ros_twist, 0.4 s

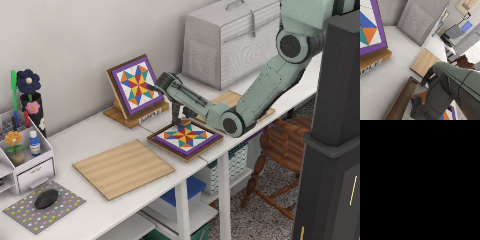R 652 -35 41, 0 -1 -100, 15 -99 1, 20, tips 22 29 129, 23 82 131, 8 54 76, -14 52 68. Base. Camera -896 1241 1283, 66 -54 -53, -63 -78 1

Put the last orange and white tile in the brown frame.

twist: {linear: {x: 0.000, y: 0.000, z: -0.025}, angular: {x: 0.00, y: 0.00, z: 0.00}}
gripper: {position: 0.005}
thumb: {thumb_x: 0.000, thumb_y: 0.000, thumb_z: 0.000}
index: {index_x: 0.000, index_y: 0.000, index_z: 0.000}
middle: {middle_x: 0.000, middle_y: 0.000, middle_z: 0.000}
ring: {ring_x: 0.000, ring_y: 0.000, ring_z: 0.000}
cmd_vel: {linear: {x: 0.000, y: 0.000}, angular: {z: 0.000}}
